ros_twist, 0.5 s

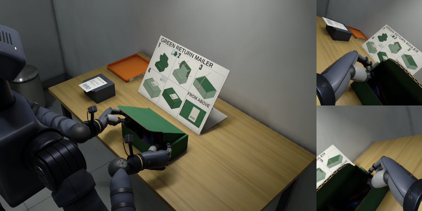R 487 -207 94, 85 44 -30, 46 -89 0, 2, tips 16 35 124, 16 59 126, 6 45 62, -10 43 56, -22 42 51. L 500 7 96, 79 -54 -30, -57 -82 0, 9, tips 14 -34 125, 25 -60 127, 7 -57 125, -10 -43 56, -22 -42 51. Base. Camera -173 -785 963, 58 54 -61, 68 -73 1

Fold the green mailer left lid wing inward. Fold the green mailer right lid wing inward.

right_twist: {linear: {x: -0.002, y: 0.001, z: 0.001}, angular: {x: 0.00, y: 0.00, z: 0.00}}
right_gripper: {position: 0.008}
right_thumb: {thumb_x: -0.001, thumb_y: -0.003, thumb_z: 0.000}
right_index: {index_x: -0.001, index_y: 0.007, index_z: -0.002}
right_middle: {middle_x: 0.000, middle_y: -0.002, middle_z: 0.020}
right_ring: {ring_x: 0.000, ring_y: -0.006, ring_z: 0.017}
right_little: {little_x: 0.001, little_y: -0.006, little_z: 0.014}
left_twist: {linear: {x: -0.001, y: 0.001, z: 0.001}, angular: {x: 0.00, y: 0.00, z: 0.00}}
left_gripper: {position: 0.020}
left_thumb: {thumb_x: 0.002, thumb_y: 0.003, thumb_z: -0.002}
left_index: {index_x: -0.002, index_y: -0.007, index_z: -0.002}
left_middle: {middle_x: -0.001, middle_y: -0.016, middle_z: 0.001}
left_ring: {ring_x: 0.000, ring_y: 0.004, ring_z: 0.016}
left_little: {little_x: 0.001, little_y: 0.005, little_z: 0.012}
cmd_vel: {linear: {x: 0.000, y: 0.000}, angular: {z: 0.000}}
